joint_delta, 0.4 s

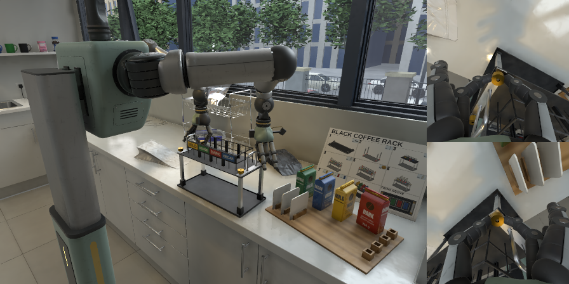R joints 97 44 -114 95 -71 3 -96, 548 -278 204, 0 0 -100, -55 -84 0, 18, tips 0 -20 144, 23 89 139, 0 16 146, -23 91 139. L joints 102 16 -121 93 -62 10 -78, 537 79 204, 0 0 -100, 42 -91 0, 18, tips 0 19 144, 23 -90 139, 0 -17 146, -23 -88 140. Torso joints 871. Base. Camera -325 -874 661, 66 67 -34, 71 -71 -2

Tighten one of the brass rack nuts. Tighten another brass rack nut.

R490502517495490497591502t500499500i500503499m500501500r500502499 L512494482502516512408502t500501500i500499500m500499500r500496498 B500500500
